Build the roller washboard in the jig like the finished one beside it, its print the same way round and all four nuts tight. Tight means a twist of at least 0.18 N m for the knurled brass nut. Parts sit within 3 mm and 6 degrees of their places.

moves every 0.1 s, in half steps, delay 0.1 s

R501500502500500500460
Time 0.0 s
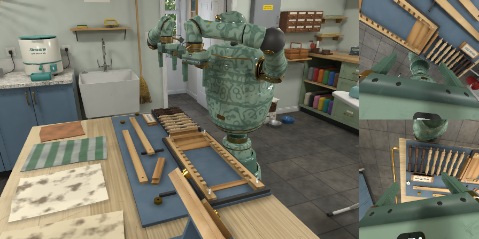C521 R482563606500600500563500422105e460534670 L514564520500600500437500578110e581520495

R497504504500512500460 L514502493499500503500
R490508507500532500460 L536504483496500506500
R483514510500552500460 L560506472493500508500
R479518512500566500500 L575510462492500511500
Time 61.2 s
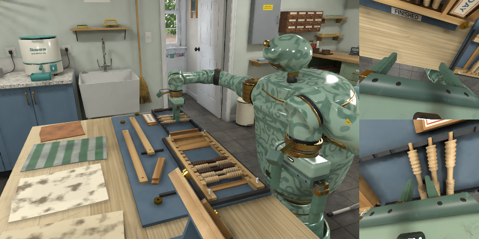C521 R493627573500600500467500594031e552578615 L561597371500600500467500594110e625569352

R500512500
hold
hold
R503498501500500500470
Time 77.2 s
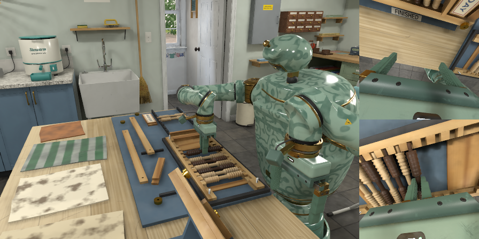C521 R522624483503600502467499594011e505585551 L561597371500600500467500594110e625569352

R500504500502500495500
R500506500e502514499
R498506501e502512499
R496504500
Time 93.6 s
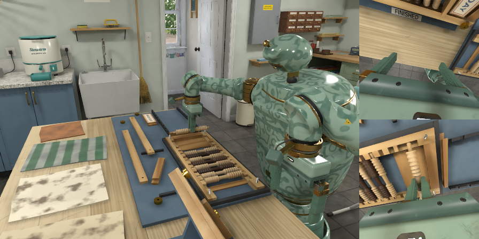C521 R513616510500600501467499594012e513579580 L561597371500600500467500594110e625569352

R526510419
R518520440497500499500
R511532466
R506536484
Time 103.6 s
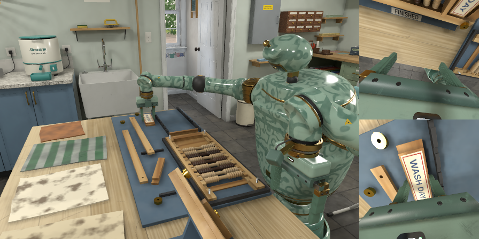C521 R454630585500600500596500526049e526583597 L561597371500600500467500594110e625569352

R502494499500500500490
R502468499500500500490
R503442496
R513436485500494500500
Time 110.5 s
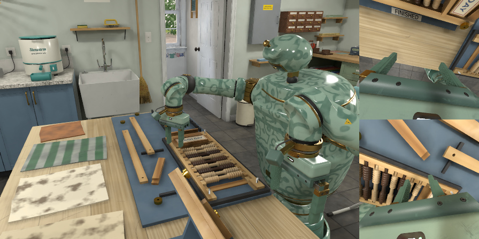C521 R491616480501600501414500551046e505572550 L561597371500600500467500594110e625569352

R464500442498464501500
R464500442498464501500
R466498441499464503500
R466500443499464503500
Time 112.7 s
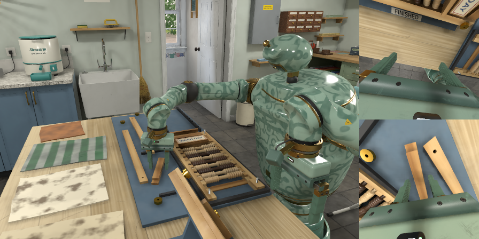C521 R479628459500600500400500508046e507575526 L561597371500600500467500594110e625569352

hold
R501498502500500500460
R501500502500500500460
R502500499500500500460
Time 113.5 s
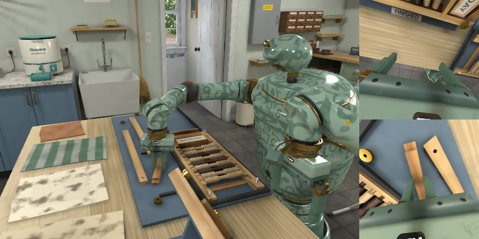C521 R479624459500600500400500508023e507573526 L560597371500600500467500594110e625569352

R517436494500506500500
R532442487500512500500
R542464482500522500500
R551486481500532500500e501508497
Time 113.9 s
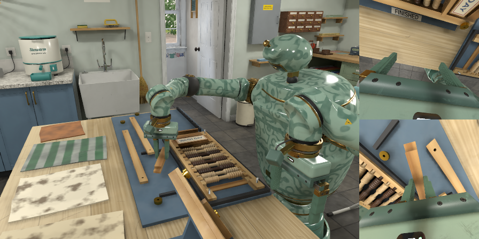C521 R485614456500600500402500518023e508567525 L561597371500600500467500594110e625569352

R557498480500534500500e499516494
R560500476499534498500
R563498475499534498500
R564498476500536500500
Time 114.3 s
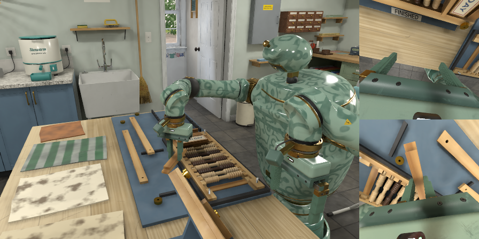C521 R498614451500600500410500543023e508569522 L561597371500600500467500594110e625569352

R564500476500536500500
R563498475500534500500
R561498476500534500500
R563498475499534498500
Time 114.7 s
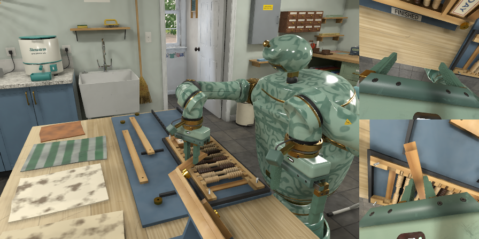C521 R512614446500600501425499566023e510571517 L561597371500600500467500594110e625569352

R564500476499534498500
R561500476500536500500
R561498476500536500500
R561498476500534500500
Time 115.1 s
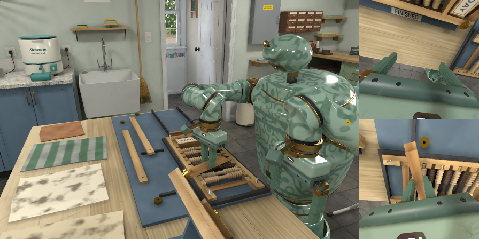C521 R527614440500600501448499585023e512574510 L561597371500600500467500594110e625569352

R557500480499534498500
R547502482499532498500
R538510487500522500500
R528520489500512500500
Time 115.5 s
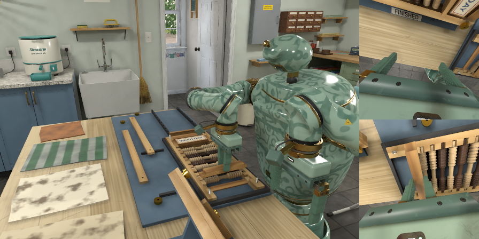C521 R536615437500600501465499594023e515576504 L561597371500600500467500594110e625569352

R519532493
R510536498
R504524500
hold
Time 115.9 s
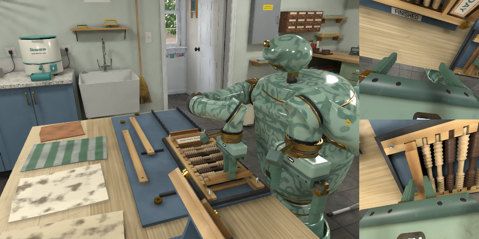C521 R539621436501600501467500594023e516581503 L561597371500600500467500594110e625569352

hold
hold
hold
R500500500501500497500
R498502501503500492500
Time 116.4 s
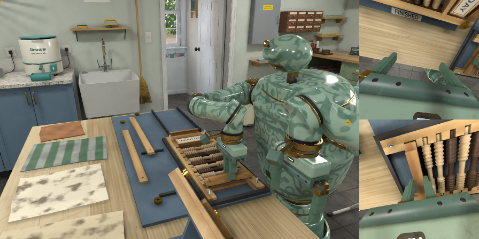C521 R538622435501600501467500594023e516581503 L561597371500600500467500594110e625569352

R498504501
R498504501
R498504501
R497502499
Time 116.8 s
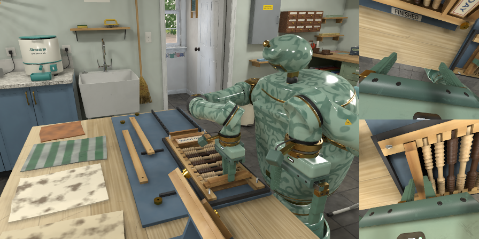C521 R538623435504600502467500594023e516582503 L561597371500600500467500594110e625569352

R497502499499500503500
R500504500498500505500
R503508501498500505500
R503508501498500505500
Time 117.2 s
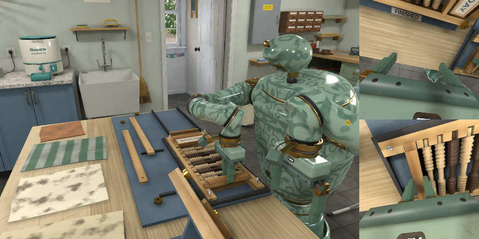C521 R538624435501600501467499594023e516583503 L561597371500600500467500594110e625569352

R501506502
R501504502
hold
hold
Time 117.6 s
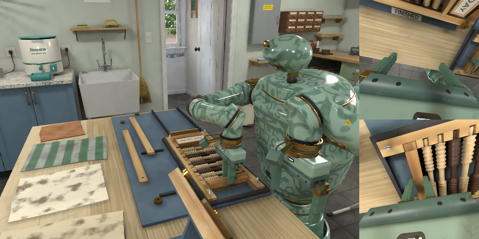C521 R538625435500600501467500594023e516583503 L561597371500600500467500594110e625569352

R503502501500500500511
hold
R500500500
R500498500
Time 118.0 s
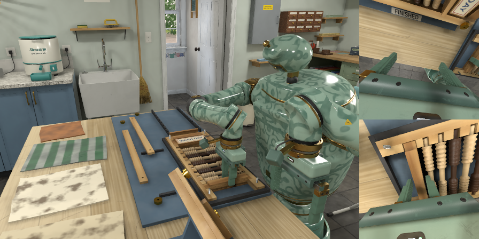C521 R538625435500600501467499594034e516584503 L561597371500600500467500594110e625569352

R501494502
R500472504
R496448515
R485452547
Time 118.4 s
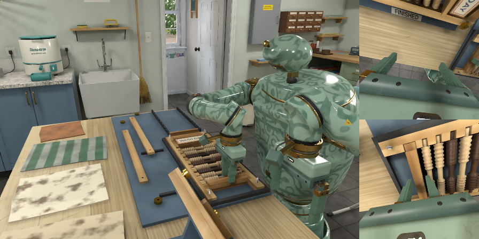C521 R537620437500600501467500594034e515580504 L561597371500600500467500594110e625569352

R474470576500500500486
R468486592
R466494598
R469496599
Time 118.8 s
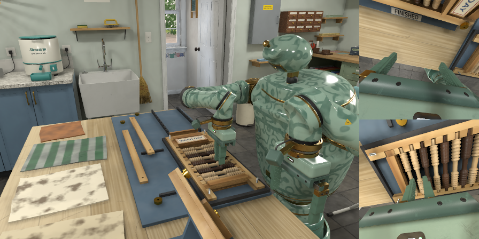C521 R530615458500600500467500594020e508578522 L561597371500600500467500594110e625569352

R467498599
R467498599
R467498599
R467498599
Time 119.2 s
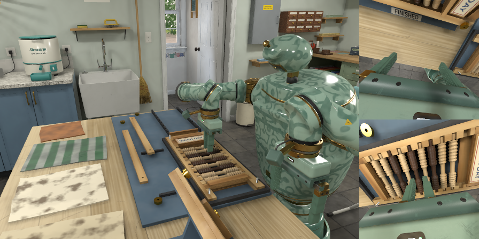C521 R522615479500600500467500594020e505578545 L561597371500600500467500594110e625569352

R467498599e512504605
R466498598
R467500599
R467498599
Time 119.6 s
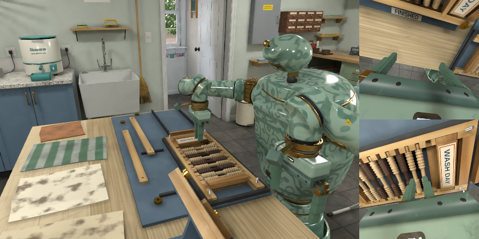C521 R514615501500600500467500594020e509578568 L561597371500600500467500594110e625569352

R466498598
R468498597
R468498597
R467498595
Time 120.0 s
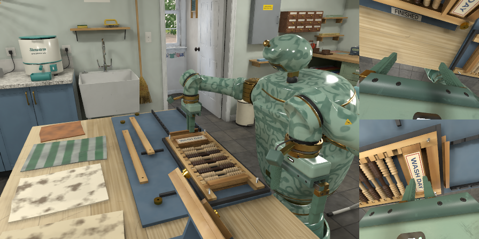C521 R508614519500600500467501594020e519577589 L561597371500600500467500594110e625569352

R470500587
R481510562501502502500
R488518536
R494514516
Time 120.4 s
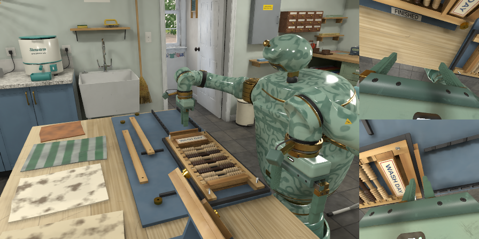C521 R503617533500600499468500595020e528577599 L561597371500600500467500594110e625569352

hold
hold
hold
hold
R503516501
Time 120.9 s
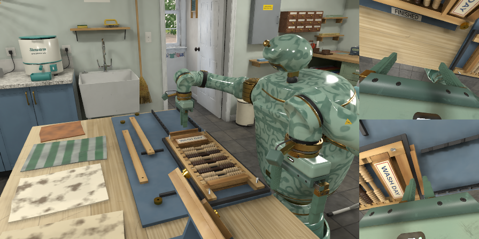C521 R503617533500600500468500595020e529577600 L561597371500600500467500594110e625569352

R504534500
R504538500
R503530501
R502516499
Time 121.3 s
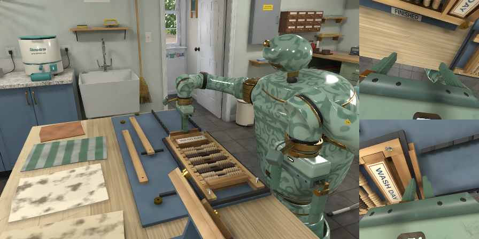C521 R503624534500600500468500595020e529580601 L561597371500600500467500594110e625569352

R500504500
hold
hold
R503498501500500500480
hold
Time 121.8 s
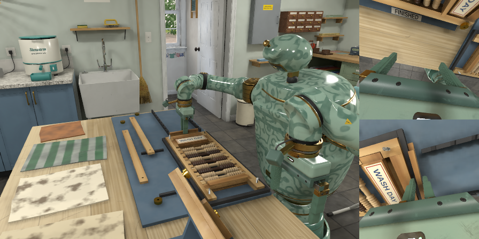C521 R503625534500600500468500595011e530580601 L561597371500600500467500594110e625569352

hold
R500500500
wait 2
R502468499
R503438492
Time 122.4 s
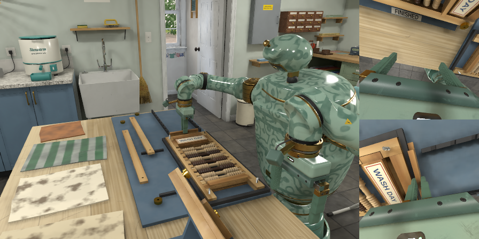C521 R503624534500600500468500595011e529579600 L561597371500600500467500594110e625569352

R514438460
R528456427
R534476407501498497500
R537494401
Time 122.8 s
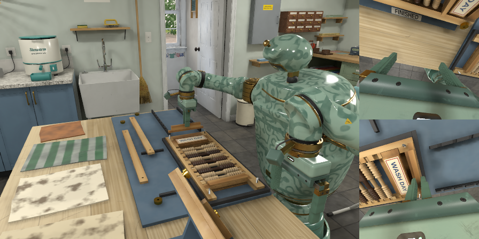C521 R507613523500600500467500595011e519576589 L561597371500600500467500594110e625569352

R534506409
R529514425
R520526453
R511534477
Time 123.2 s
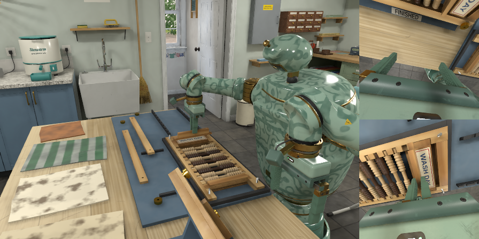C521 R514616504501600501467499594011e511578574 L561597371500600500467500594110e625569352

R504524494
R502508499
hold
hold
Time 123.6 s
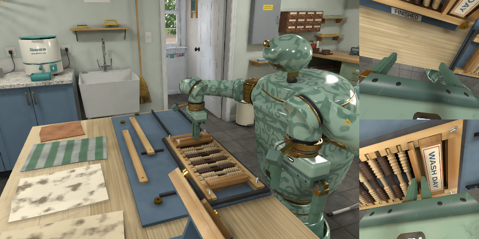C521 R515619503501600500467500594011e511580573 L561597371500600500467500594110e625569352

hold
R500500500500500496500
R502500499503500492500
R502502499
R500504500
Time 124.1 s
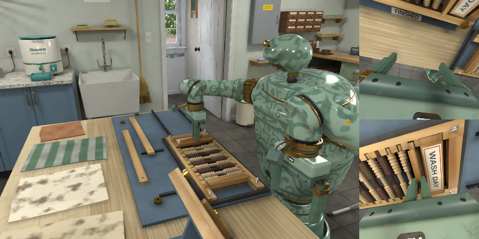C521 R515619502504600502467500594011e510580572 L561597371500600500467500594110e625569352

R498504501
R496502500
R497502499499500503500
R502504499498500505500
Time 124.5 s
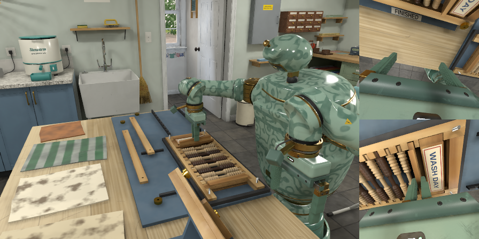C521 R514620502504600502467500594011e510581572 L561597371500600500467500594110e625569352

R503508501498500505500
R503510501
R503508501498500501500
R503504501
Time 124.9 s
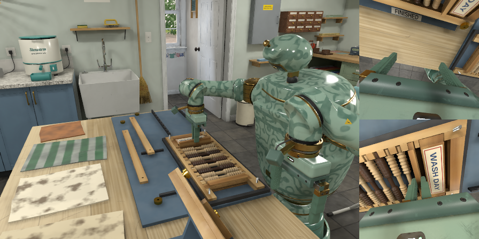C521 R515622502501600501467500594011e511582573 L561597371500600500467500594110e625569352

hold
hold
R502500499502500499513 L494502525501500497500
R498496501 L486504551502500495500
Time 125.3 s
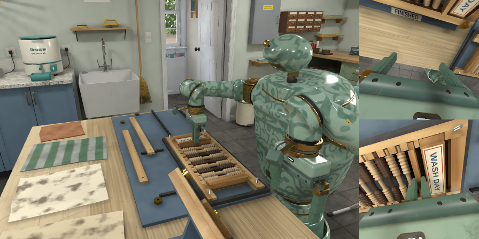C521 R515622502500600500467500594011e511582573 L560597371500600500467500594110e624568352

R490476507 L479504572503500492500
R476458516500494500500 L476504584502500490500
R457468527500472500500 L474504590502500490500
R438486538500448500526 L475506592505500491500
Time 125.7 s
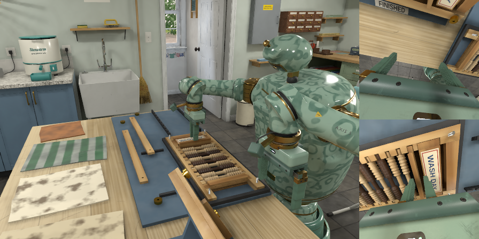C521 R511616505500600501462500593024e512577576 L555598388507600502467501594110e610563354

R425496547500438500500 L474506590505500491500
R416498551500436500500 L474504590504500489500
R410500553501436502500 L472504591504500489500
R410500553501436502500 L473506588505500491500
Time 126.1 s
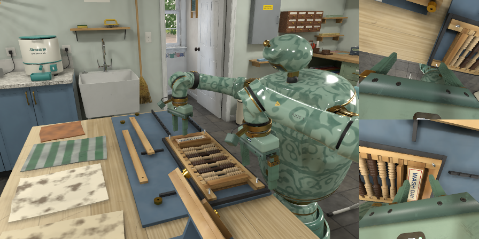C521 R494616514501600500425500566050e516573583 L549599408515599504467501594110e593558360

R410500553501436502500 L479504574506500493500
R412498552501438502500 L485502553505500496500
R411498551501438502500 L491500528
R411500551501436502500
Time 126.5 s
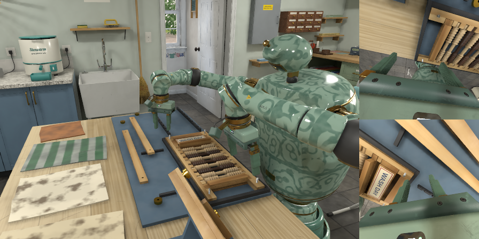C521 R474616526501600500403501524050e516570583 L544600422520598506467500595110e583556366

R412500552501436502500 L500500500500500500500
R416500551501440502500 L502500499
R434506538501450502500
R456512525501464502500
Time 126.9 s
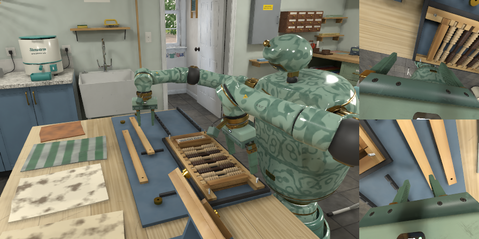C521 R453616537500600500403500475050e514568578 L544601422520598506467500594110e583556366

R477524513501482502500
R487532506501494502500
R495524503
hold
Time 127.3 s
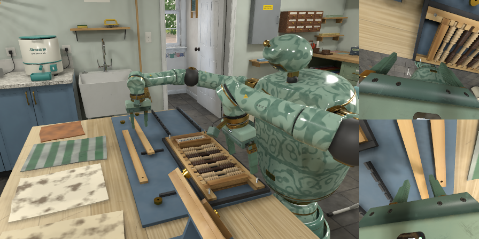C521 R450622539500600500406500467050e512570576 L544601422520598506467500594110e583556366

L503498501
hold
hold
hold
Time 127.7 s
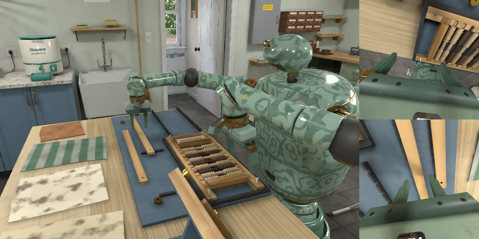C521 R450622539500600500406500467050e512570576 L544600422520598506467500594110e583556366

R503510501
R505522502500498500500
R503524501
R500520500
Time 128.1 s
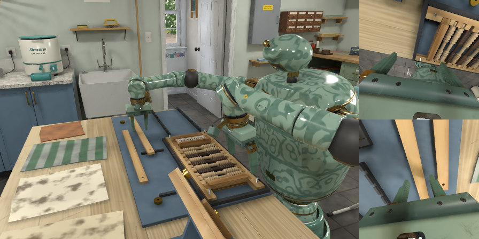C521 R450626539500600500406500466050e513572577 L544600422520598506467500594110e583556366

R502512499
hold
hold
R501498502500500500460
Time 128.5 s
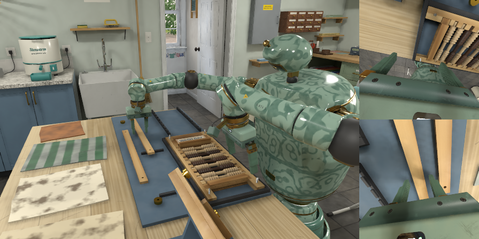C521 R450628539500600500406500466050e513573577 L544600422520598506467500594110e583556366

R500498500500500500460
R500498500500500500460
R502498499500500500490
R503494501500500500490
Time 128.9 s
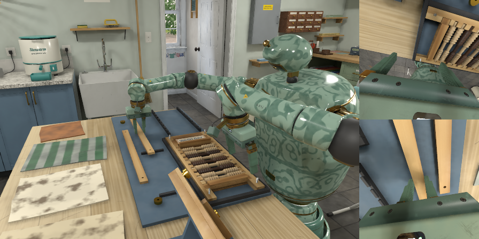C521 R450628539500600500406500466027e512573577 L544600422520598506467500594110e583556366

R501468502500500500490
R504442498
R526432485
R551438472
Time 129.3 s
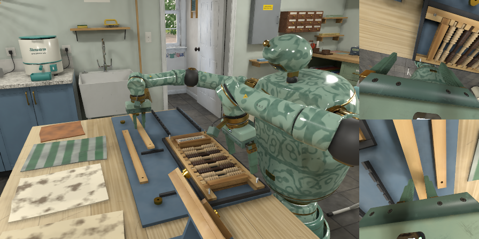C521 R452618538500600500406500466027e513568578 L544600422520598506467500594110e583556366

R573462459
R589488449
R593500445
R593500445
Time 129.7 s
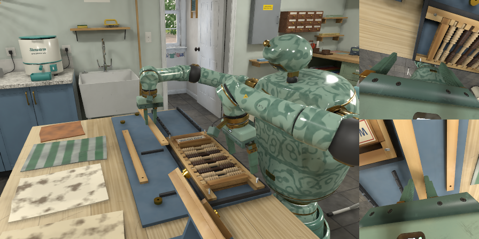C521 R470613528499600501406499466027e517566583 L544600422520598506467500594110e583556366

R594500447
R594498447
R596500446
R595500444
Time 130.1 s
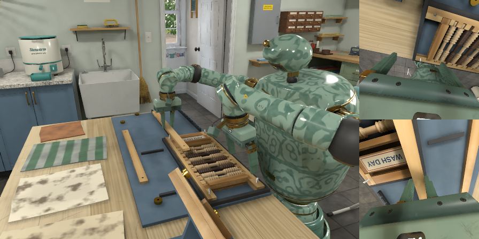C521 R490613517499600501406499466027e517567584 L544600422520598506467500594110e583556366

R595500444502500499500
R594500447
R594498447
R596498446
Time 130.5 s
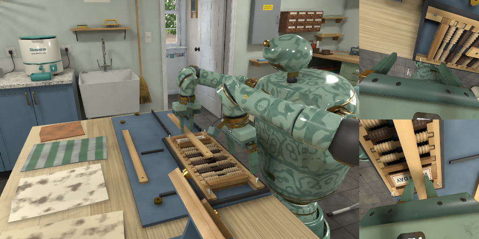C521 R512613504498600503406499466027e513567576 L544600422520598506467500594110e583556366

R596500446e473510438
R593500445e471516425
R593500445e474508417
R594500447e479506408
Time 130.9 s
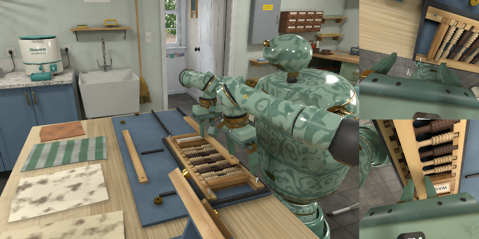C521 R530613494498600503406499466027e507568561 L544600422520598506467500594110e583556366

R591500448
R583502452501500497500
R560512467
R535522481
